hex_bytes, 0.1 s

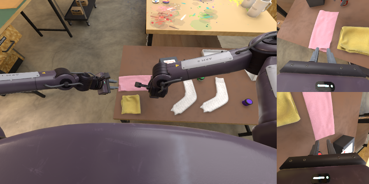R 87 585 336, 3 83 55, 8 -55 83, 26. L -137 584 342, 51 77 38, 21 31 -93, 26. Base. Camera 657, 0 89 45, 100 0 0

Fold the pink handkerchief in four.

8567FB7F08347E08C5C3F8127D18197EA79B737C33800800800
